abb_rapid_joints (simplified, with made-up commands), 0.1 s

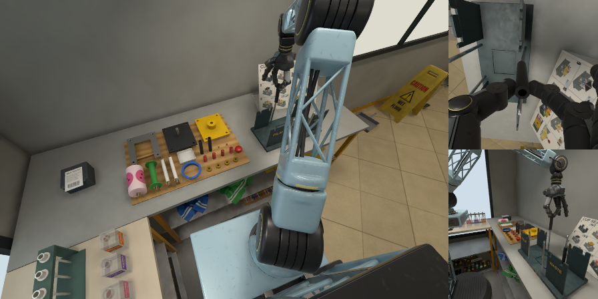R joints 30 39 4 77 -7 65 -29, 734 -379 299, -6 -5 -100, 100 8 -6, 12, tips 0 -20 175, 30 99 175, 0 15 177, -30 99 175. Torso joints 545. Base. Head -19 53. Camera 10 178 888, 57 -20 -80, -33 -94 0
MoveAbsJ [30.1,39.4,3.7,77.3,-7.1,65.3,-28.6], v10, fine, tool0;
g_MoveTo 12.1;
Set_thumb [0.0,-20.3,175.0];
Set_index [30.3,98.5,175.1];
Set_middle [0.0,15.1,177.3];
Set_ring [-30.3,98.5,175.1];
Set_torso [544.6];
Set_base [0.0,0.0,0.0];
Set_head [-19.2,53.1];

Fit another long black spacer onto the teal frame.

MoveAbsJ [30.1,35.3,3.6,84.7,-7.7,56.4,-28.0], v300, fine, tool0;
g_MoveTo 0.0;
Set_thumb [0.0,-3.1,167.9];
Set_index [30.3,98.2,175.2];
Set_middle [0.0,-12.0,164.1];
Set_ring [-30.3,98.2,175.3];
Set_base [0.1,0.0,0.0];
